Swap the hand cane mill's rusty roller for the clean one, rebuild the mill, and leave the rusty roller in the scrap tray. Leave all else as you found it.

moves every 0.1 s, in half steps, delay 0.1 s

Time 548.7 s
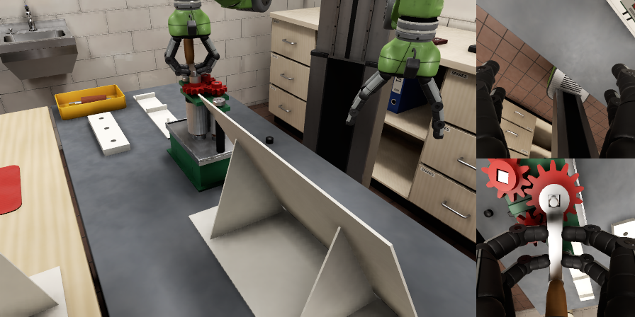C532 R472572457500600499403500477011t520486629i518513629m482513630r482486630e509535521 L571576399500600500407500537126t518574647i518426647m482426647r482574647e596537468

Rt500498500i500501500r500499500
Rt500498500i500502500m500502499r500498499
R501500503t500498500i500502500m500502500r500498499
Rt500496500i500504500m500504500r500496499
Rm500503500
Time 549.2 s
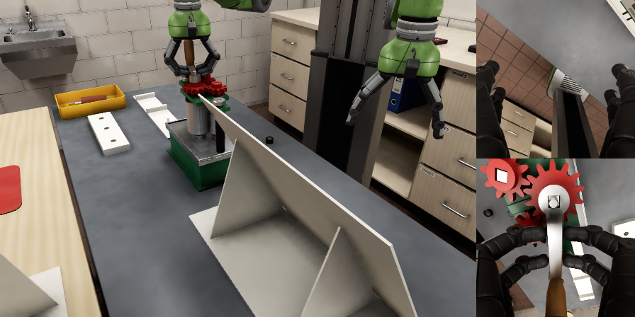C532 R472573457500600500403500477016t519484629i518516630m482516630r482483630e509535521 L571576399500600500407500537126t518574647i518426647m482426647r482574647e596537468

Ri500503500m500504500r500497500
Ri500502500
Rt499499501i500502501
hold
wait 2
R501480503t500495500i500505500m500505500r500494501
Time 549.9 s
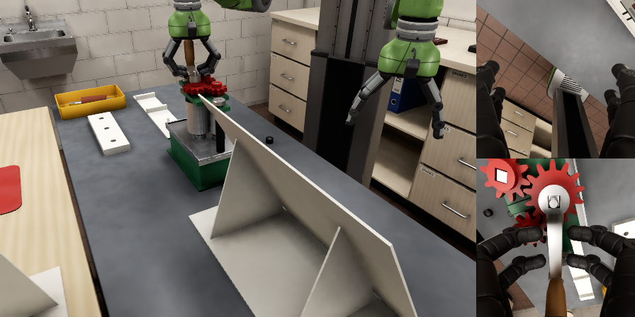C532 R472573457500600500403500477024t518480630i518520631m482520630r482480630e509535521 L571576399500600500407500537126t518574647i518426647m482426647r482574647e596537468

R503462502500496500500t500493500i500507500m500507500r500493501
R519458504500486500500t500494500
R540464507500476500500
R570476510502464501500
R594492513503456499500
